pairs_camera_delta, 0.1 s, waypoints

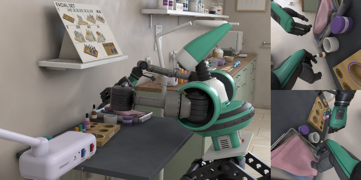R -57 58 2142, -23 81 55, -60 33 -73, 26, tips 15 26 124, 21 68 125, 4 67 125, -13 67 122, -27 70 109. L -183 85 1982, -78 62 14, -4 17 -99, 20, tips 15 -22 124, 16 -71 126, 6 -43 74, -10 -40 66, -21 -39 60. Base. Camera 1343, 2 -98 -18

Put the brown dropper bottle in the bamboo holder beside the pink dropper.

R: position x=+0 y=+0 z=+0 thumb thumb_x=+0 thumb_y=+0 thumb_z=+0 index index_x=+0 index_y=+0 index_z=+0 middle middle_x=+0 middle_y=+0 middle_z=+0 ring ring_x=+0 ring_y=+0 ring_z=+0 little little_x=+0 little_y=+0 little_z=+0 | L: position x=-4 y=-3 z=+50 rotation rx=+0.3 ry=+0.5 rz=+0.3 grip=+1 thumb thumb_x=+0 thumb_y=+0 thumb_z=+0 index index_x=+0 index_y=+0 index_z=+0 middle middle_x=+0 middle_y=-1 middle_z=+0 ring ring_x=+0 ring_y=+0 ring_z=-1 little little_x=-1 little_y=+0 little_z=+0 | base forward=+0 left=-1 turn_left=+0.0
